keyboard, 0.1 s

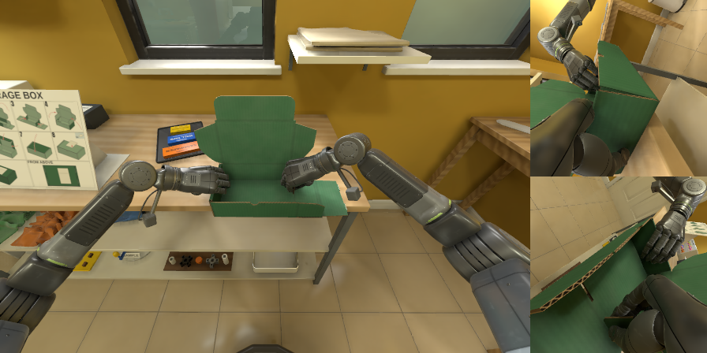R 88 452 416, -7 92 39, -99 -1 -17, 0, tips 13 39 123, 19 52 126, 4 51 125, -12 49 121, -27 49 108. L -146 452 408, 22 80 56, -98 19 11, 7, tips 15 -40 123, 21 -61 125, 4 -62 124, -13 -64 121, -27 -65 109. Base. Head 0 35. Camera 1276, 0 69 72, 100 0 0

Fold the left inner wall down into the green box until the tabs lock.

R> r1 thumb 0 -1 0 index 0 2 0 middle 0 2 0 ring 0 2 0 little 1 1 -1 L> r1 s1 k2 j1 z2 thumb -1 1 0 middle 0 -1 0 ring 0 -1 0 little 0 -1 0
